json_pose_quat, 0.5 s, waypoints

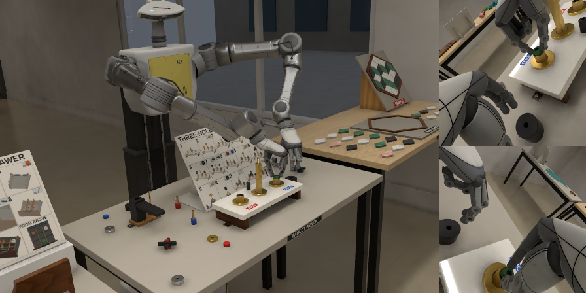R 656 64 105, 0 0 -100, 81 59 0, 5, tips 16 36 135, 17 65 136, 7 48 70, -11 45 62. L 598 212 86, 0 0 -100, -91 41 0, 61, tips 12 -12 134, 25 -90 135, 7 -90 135, -11 -43 71. Base. Camera 1692 -1121 717, -72 63 -30, 67 74 -6
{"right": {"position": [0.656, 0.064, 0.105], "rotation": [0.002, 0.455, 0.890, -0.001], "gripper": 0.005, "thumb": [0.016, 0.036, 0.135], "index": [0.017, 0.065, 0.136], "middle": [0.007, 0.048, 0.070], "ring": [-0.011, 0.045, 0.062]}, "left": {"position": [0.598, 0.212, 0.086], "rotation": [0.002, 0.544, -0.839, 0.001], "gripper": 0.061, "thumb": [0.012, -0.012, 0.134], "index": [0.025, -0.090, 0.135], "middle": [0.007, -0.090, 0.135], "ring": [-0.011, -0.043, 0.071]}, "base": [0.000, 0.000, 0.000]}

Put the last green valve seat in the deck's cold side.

{"right": {"position": [0.655, 0.064, 0.101], "gripper": 0.000, "thumb": [0.017, 0.043, 0.133], "index": [0.018, 0.056, 0.134]}, "left": {"index": [0.025, -0.089, 0.135], "middle": [0.007, -0.089, 0.136], "ring": [-0.011, -0.043, 0.072]}}
